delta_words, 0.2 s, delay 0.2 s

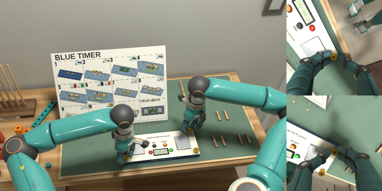R 187 929 666, 2 100 1, 78 -2 63, 17, tips 0 -18 146, 12 17 147, -12 16 147. L -54 929 549, 1 100 3, -37 3 -93, 17, tips 0 19 146, 12 -15 147, -12 -16 147. Base. Camera 985, 1 74 67, 100 -1 0

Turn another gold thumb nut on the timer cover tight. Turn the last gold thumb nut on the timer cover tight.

R right 2 near 1 ccw 54 open 2t500499500i500500500m500501500 L right 2 ccw 53 open 2t500500500i500497500m500498500 B500500500
